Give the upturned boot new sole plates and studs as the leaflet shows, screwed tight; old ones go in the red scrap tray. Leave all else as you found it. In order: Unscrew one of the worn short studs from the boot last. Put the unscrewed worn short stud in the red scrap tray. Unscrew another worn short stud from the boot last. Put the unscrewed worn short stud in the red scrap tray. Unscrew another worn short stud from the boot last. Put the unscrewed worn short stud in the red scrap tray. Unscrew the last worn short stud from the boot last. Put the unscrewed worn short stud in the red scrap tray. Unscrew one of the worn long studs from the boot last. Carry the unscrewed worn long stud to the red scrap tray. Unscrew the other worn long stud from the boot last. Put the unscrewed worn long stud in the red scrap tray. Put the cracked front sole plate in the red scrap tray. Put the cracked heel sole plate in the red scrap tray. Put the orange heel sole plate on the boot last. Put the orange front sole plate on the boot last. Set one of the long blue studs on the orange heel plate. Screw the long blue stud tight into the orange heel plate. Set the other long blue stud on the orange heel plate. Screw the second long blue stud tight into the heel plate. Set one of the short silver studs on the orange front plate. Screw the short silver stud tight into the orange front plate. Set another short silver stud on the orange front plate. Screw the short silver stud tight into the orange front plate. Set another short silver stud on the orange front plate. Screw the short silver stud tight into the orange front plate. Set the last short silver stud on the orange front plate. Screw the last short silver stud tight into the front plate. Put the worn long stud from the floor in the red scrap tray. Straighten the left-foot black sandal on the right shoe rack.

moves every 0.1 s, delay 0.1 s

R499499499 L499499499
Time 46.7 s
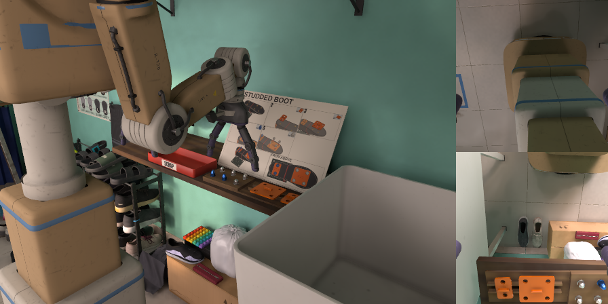C520 R504582458500600500425500566126t500426646i500574647e468545404 L437587492500600500575500434126t500575646i500426647e373544491

R499498500
R501496505501500498500
R504492512503501495500
R506488518504502492500
R508483525506503489500
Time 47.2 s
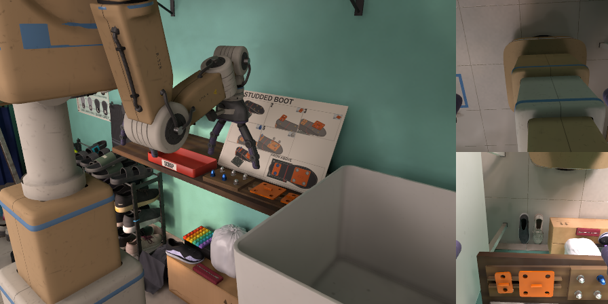C520 R504582459502600501425501566126t500426646i500574647e469545405 L437587492500600500575500434126t500575646i500426647e373544491

R508478532509504487500
R507476536511504486500
R505474539513504484500
R502474539515504484500
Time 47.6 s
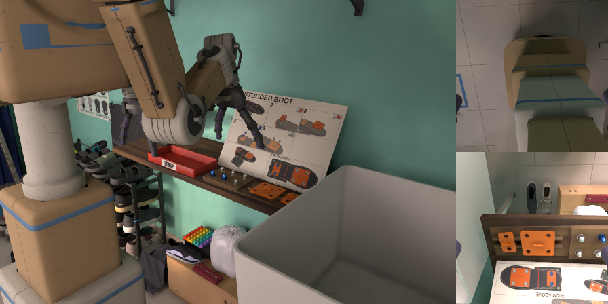C520 R509573474522597512430507571126t500426646i500574647e478542407 L437587492500600500575500434126t500575646i500426647e373544491

R498475539517503485500
R495479535518502487500
R492485530519501489500
R491491525520500491500
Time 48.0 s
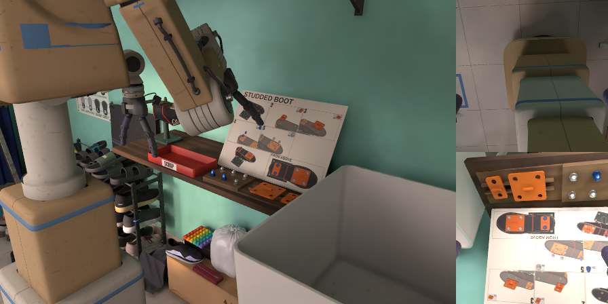C520 R510563490544585530435506576126t500426646i500574647e491537409 L437587492500600500575500434126t500575646i500426647e373544491

R491499521519498495500
R489506519518494499500
R484514517516489505500e534469501
R481523508510485512500e531467501
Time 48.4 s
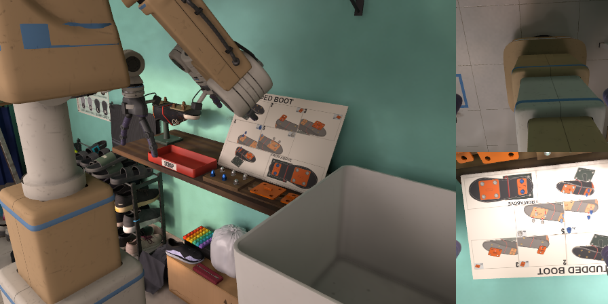C520 R507562500551570549435495576126t500426646i500574647e507526410 L437587492500600500575500434126t500575646i500426647e373544491

R481533494501485518500e526469500
R484539478492489521500e522470500
R492540461484494523500e519469501
R502538447477500522500e518468501
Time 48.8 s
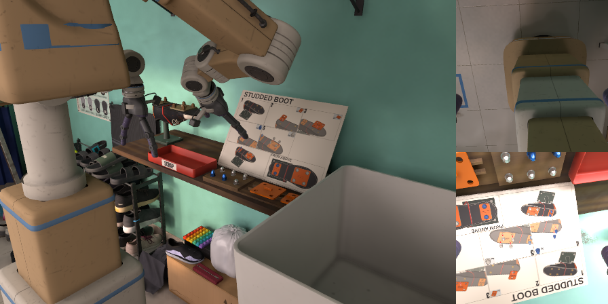C520 R500573502529571564425475561126t500425646i500574647e519512411 L437587492500600500575500434126t500575646i500426647e373544491

R512531438473506519500e515470501
R518522435472512516500e512472502
R519512438473515512500e509475502
R519505442475515508500e507479502
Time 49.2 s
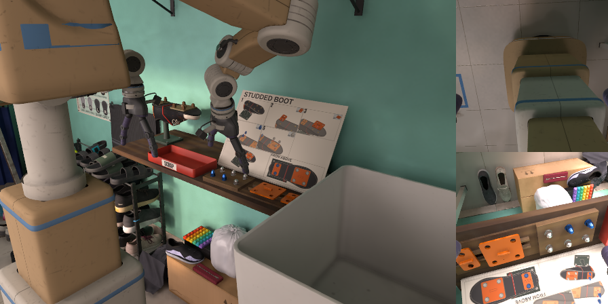C520 R501588479507592539436475572126t500425646i500574647e526500409 L437587491500600500575500434126t500575646i500426647e373544491

R515499452480514505500e504484503
R511497463484512503500e503488502
R507496476489508502500e501492503
R502497488494503501500
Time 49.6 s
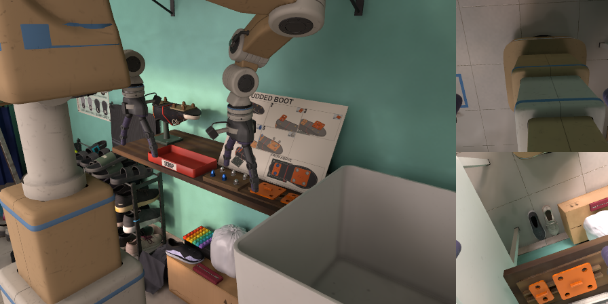C520 R509591453501600505457495590126t500425646i500574647e529493408 L437587491500600500575500434126t500575646i500426647e373544491

hold
R498499500499500500500
hold
hold
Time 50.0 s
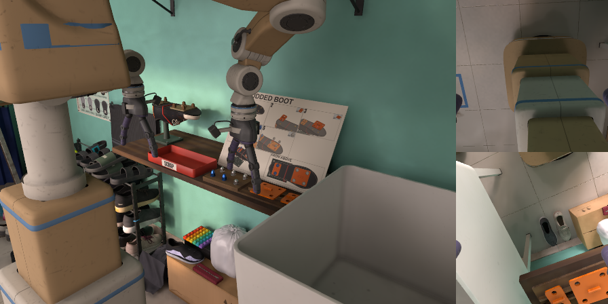C520 R510591450500600500460500592126t500425646i500574647e529492409 L437587491500600500575500434126t500575646i500426647e373544491

hold
R498498500
R497497500
hold
hold
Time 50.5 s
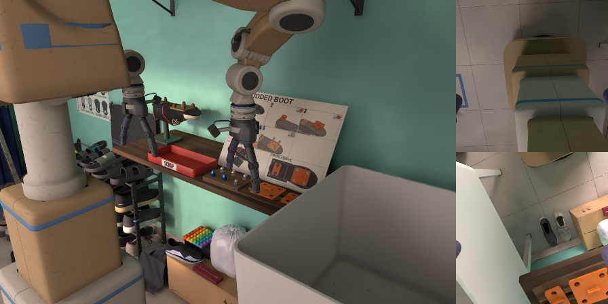C520 R510590450500600500460500592126t500425646i500574647e529492409 L437587491500600500575500434126t500575646i500426647e373544491

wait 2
R498498500 L499500500
Re501501501 L499502500e501504500
L498505500e501507500
R499498499e502503499 L498507500e501509500
Re502504499 L499509500e501510500
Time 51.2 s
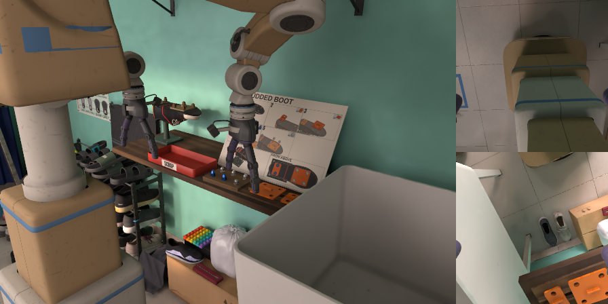C520 R510591450500600500460500592126t500425646i500574647e529493409 L437588492500600500575500434126t500575646i500426647e373546491

Re502505500 L499511500e501512500
R499498500e502505500 L499513500e501514500
R499497500e502506499 L498514500e501516500
Re502507499 L498516500e501517500
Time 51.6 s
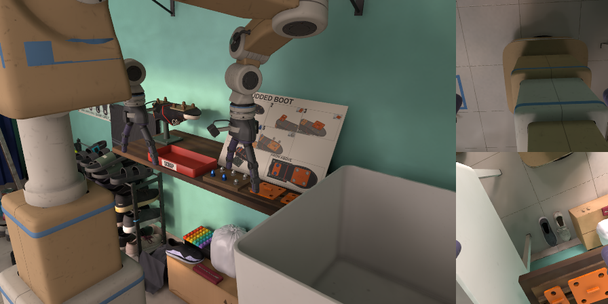C520 R510590450500600500460500592126t500425646i500574647e530494409 L437593492500600500575500434126t500575646i500426647e373551491

Re502508500 L498518500e501519500
Re502508500 L499518499e501520500
Re502509500 L499520499e501521500
Re502508500 L499520500e501521500
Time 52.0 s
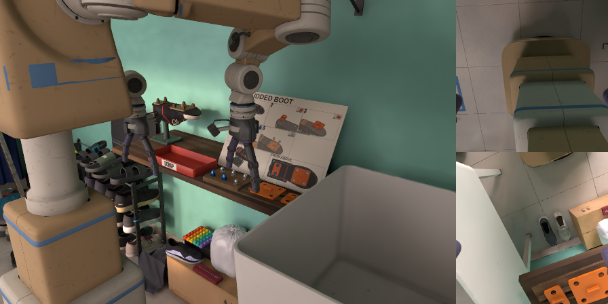C520 R510590450500600500460500592126t500425646i500574647e531498408 L437601492500600500575500434126t500575646i500426647e373559491

Re502509500 L499521500e501522500
Re502509499 L499522500e501522500
Re501509500 L499521500e501521500
Re501509500 L498522500e500521499
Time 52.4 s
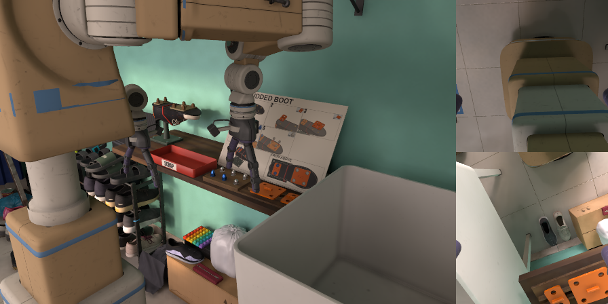C520 R510590450500600500460500592126t500425646i500574647e532501407 L437611492500600500575500434126t500575646i500426647e373568491

Re501509500 L498521500e500521499
Re501509500 L498521500e501521499
Re500508500 L499520500e501521500
Re500508500 L499520500e501521500
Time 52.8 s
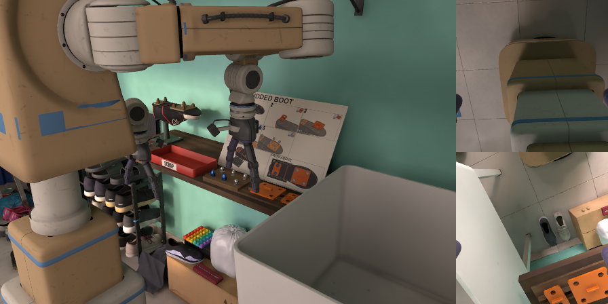C520 R510590450500600500460500592126t500425646i500574647e532505406 L437620492500600500575500434126t500575646i500426647e373577490

Re500508500 L499518500e501520501
Re500506500 L499516500e502520502
Re499505500 L499515500e502520502
Re499504500 L499514500e502518501
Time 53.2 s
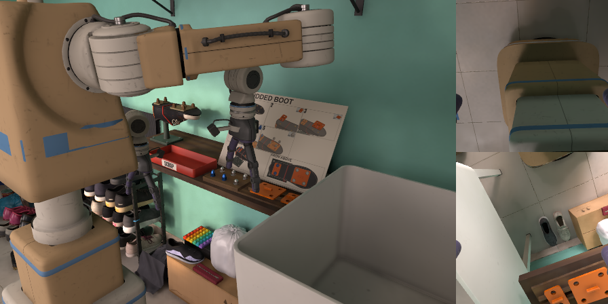C520 R510590450500600500460500592126t500425646i500574647e533508405 L437628492500600500575500434126t500575646i500426647e373586491

Re499503500 L499512500e502514501
R499500500e499502500 L499509500e501511500
Re499502500 L499508500e501509500
L499506499e501507500
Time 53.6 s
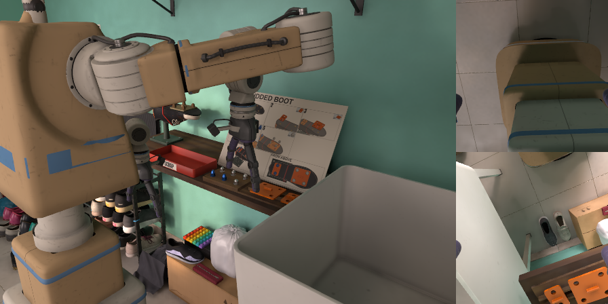C520 R510590450500600500460500592126t500425646i500574647e532509405 L437634492500600500575500434126t500575646i500426647e373593492

L499504499e501504500
hold
hold
R498491500t500502500i500498500e498491500 L493499505
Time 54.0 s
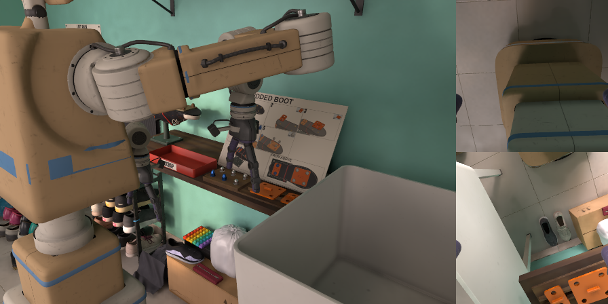C520 R510590450500600500460500592126t500425646i500574647e532510405 L437637491500600500575500434126t500575646i500426647e373595492

R498483499t500512500i500488500e496482498 L486499511
R498477499t500512500e494476496 L477499518
R498477500t500510500i500489500e493476497 L470500524
R498479500t500507500i500490500e494480497 L464500529
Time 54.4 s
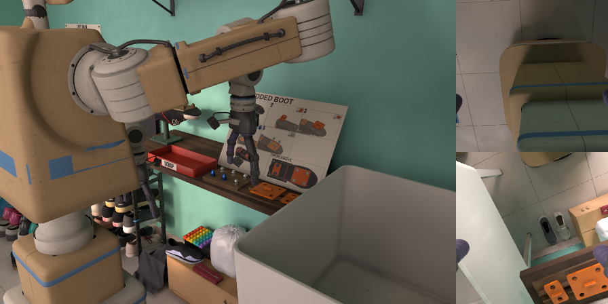C520 R510586450500600500460500592117t500433647i500566647e531503404 L434636495500600500575500434126t500575646i500426647e368595493

R499483500t500506500i500489500e495486498 L462499531
R499491499t500505500i500489500e497493499 L464499530
Rt500506500i500489500 L467499526
R499499500t500507500i500489500 L474500520
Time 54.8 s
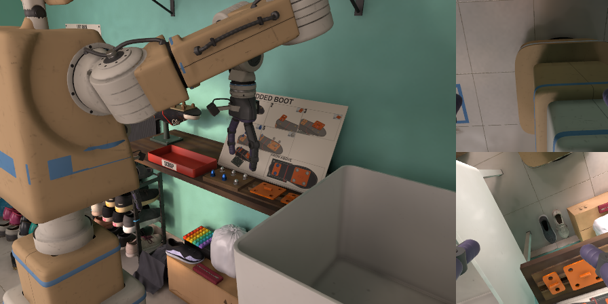C520 R510578450500600500460500592092t500444647i500552647e528497402 L417636509501600499575499434126t500575646i500426647e355596495

Rt500508500i500489500 L483500513
R499499499t500508500i500489500 L492499507
Rt500508500i500488500 L497499502
Rt500508500i500488500
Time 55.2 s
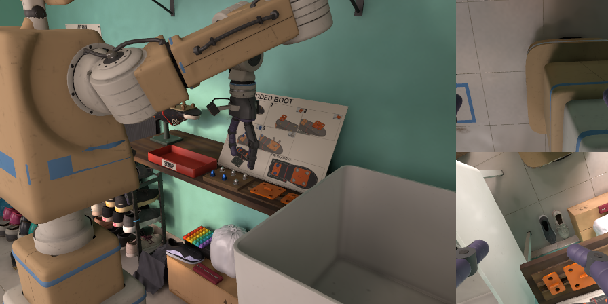C520 R510578450500600500460500592070t500453647i500539647e528496402 L410636515500600500575499434126t500575646i500426647e350596495

Rt500507500i500487500
Rt500511500i500487500
Rt500512499i500494499
Rt500512499i500494499 L499498499
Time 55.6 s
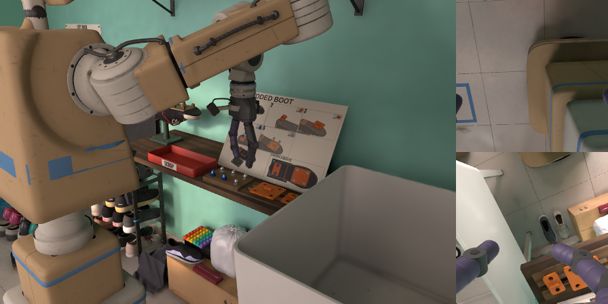C520 R510578450500600500460500592045t500463647i500524647e528496402 L409637516500600500575500434126t500575646i500426647e350596495

R500499499t500513500
Rt500501500
Rt500507498i500486496
Rt500503499i500497499
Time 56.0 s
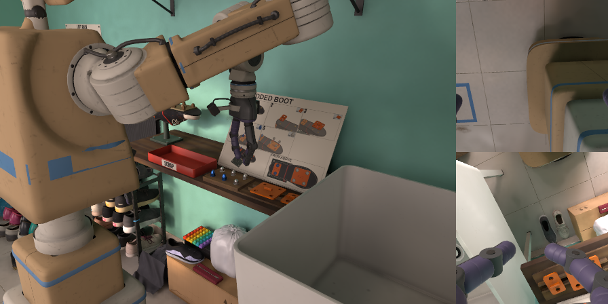C520 R510578450500600500460500592026t500477646i500519646e528497402 L409636515500600500575500434126t500575646i500426647e349596495

Rt500512497i500488496
Rt500502501i500506502
Rt500503499i500495499 B501502501
Rt500497502i500508503 B504507505
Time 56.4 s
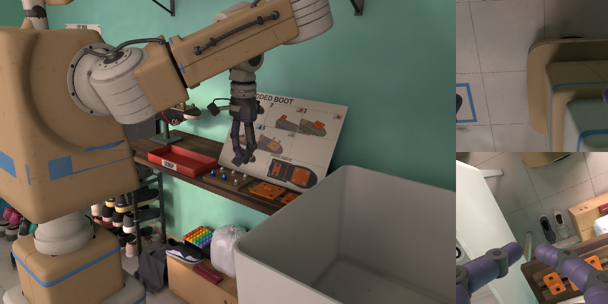C520 R510578450500600500460500592009t500484644i500510644e528497402 L409636515500600500575500434126t500575646i500426647e349596495

B509514510
B515522515
B519530520
B523537525
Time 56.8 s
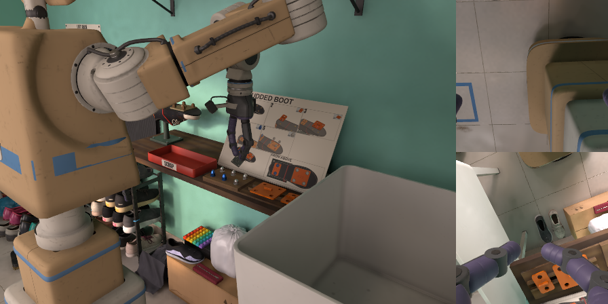C520 R508578459500600500458500591019t500481646i500517646e527497412 L405636522500600500577500436126t500575646i500426647e346596500

B527543529
B530549532
B532553535
B535556538
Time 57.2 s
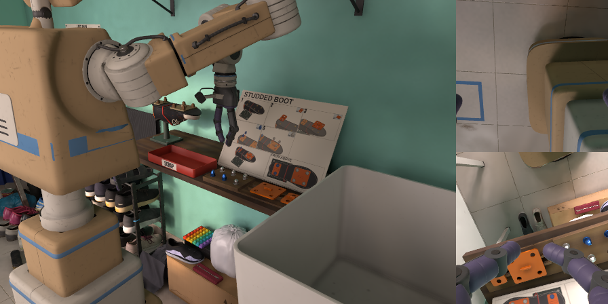C520 R500578483500600500452500587020t500481646i500518647e522496442 L393636538500600500581500442126t500575646i500426647e334596515

B537560540
B537561541
B536561541
B536559540
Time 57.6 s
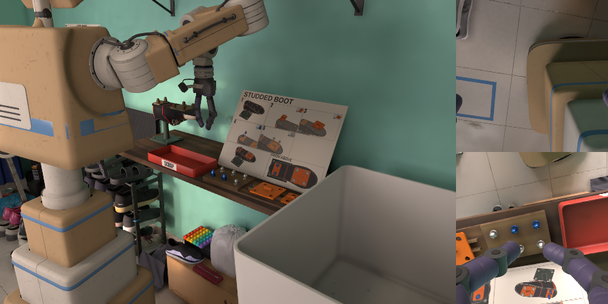C520 R484578521500600500442500581020t500481646i500518647e510497483 L372636564500600500587500451126t500575646i500426647e315596534

B535558538
B534555537
B531550534
B528546531
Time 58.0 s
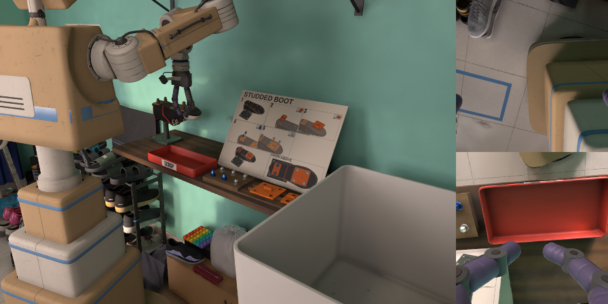C520 R460578562500600500432500573020t500481646i500518647e494496522 L343636589500600500593500463126t500575646i500426647e294596550

B525540527
B522534523
B517527518
B512519513
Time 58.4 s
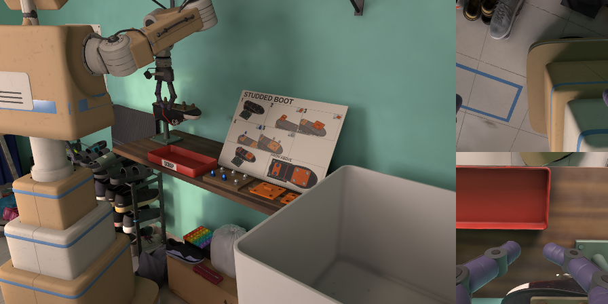C520 R444578583500600500426500568020t500481646i500518647e479496549 L326636602500600500595500470126t500575646i500426647e278596560

B507512508
hold
hold
hold
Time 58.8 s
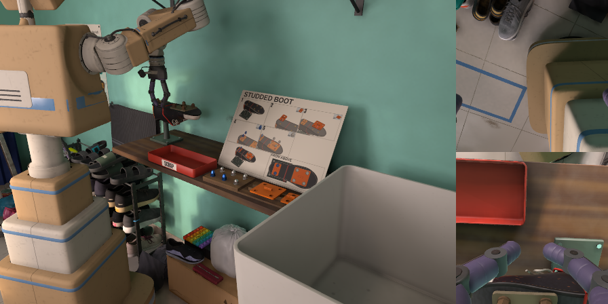C520 R436578592500600500424500565020t500481646i500518647e474496557 L317636607500600500596500473126t500575646i500426647e272596563

hold
hold
hold
hold
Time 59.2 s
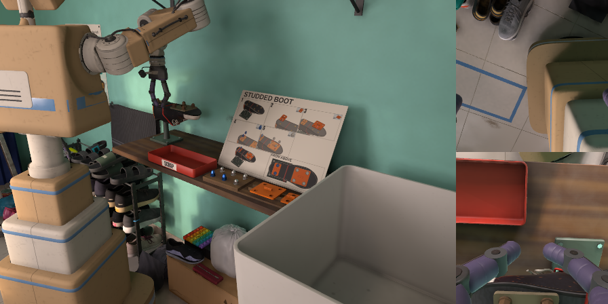C520 R437578592500600500424500565020t500481646i500518647e474497557 L318636607500600500596500473126t500575646i500426647e272596563

R504495508500513500500e495491500
R508492518500527500500e489482501
R512492526500537500500e485482504
R514493530500543500500e484487508
